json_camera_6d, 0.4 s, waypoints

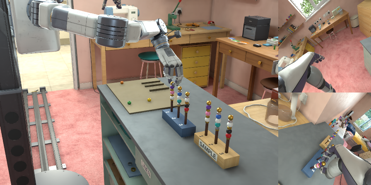R 136 -44 1238, 0 93 37, 53 32 -78, 18, tips 15 31 123, 24 64 125, 6 64 125, -10 40 65, -21 39 59. L -164 -511 1834, 0 93 37, -79 22 -57, 96, tips 15 12 123, 21 -106 124, 4 -106 125, -13 -107 122, -28 -104 102. Base. Camera 591, 0 -93 -37
{"right": {"position": [0.136, -0.044, 1.238], "rotation": [0.846, -0.196, 0.496, 0.534, 0.316, -0.785], "gripper": 0.018, "thumb": [0.015, 0.031, 0.123], "index": [0.024, 0.064, 0.125], "middle": [0.006, 0.064, 0.125], "ring": [-0.010, 0.040, 0.065], "little": [-0.021, 0.039, 0.059]}, "left": {"position": [-0.164, -0.511, 1.834], "rotation": [0.610, 0.293, -0.736, -0.792, 0.224, -0.568], "gripper": 0.096, "thumb": [0.015, 0.012, 0.123], "index": [0.021, -0.106, 0.124], "middle": [0.004, -0.106, 0.125], "ring": [-0.013, -0.107, 0.122], "little": [-0.028, -0.104, 0.102]}, "base": [0.000, 0.000, 0.000]}

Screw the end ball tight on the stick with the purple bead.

{"right": {"position": [0.132, -0.044, 1.238], "rotation": [0.692, -0.268, 0.670, 0.722, 0.256, -0.643], "gripper": 0.016, "thumb": [0.015, 0.033, 0.124], "index": [0.024, 0.063, 0.125], "middle": [0.006, 0.063, 0.125], "ring": [-0.010, 0.041, 0.065], "little": [-0.021, 0.039, 0.059]}, "left": {"position": [-0.164, -0.511, 1.834], "rotation": [0.610, 0.294, -0.736, -0.792, 0.224, -0.568], "gripper": 0.096, "thumb": [0.015, 0.012, 0.123], "index": [0.021, -0.106, 0.124], "middle": [0.004, -0.106, 0.125], "ring": [-0.013, -0.107, 0.122], "little": [-0.028, -0.104, 0.102]}, "base": [0.000, 0.000, 0.000]}
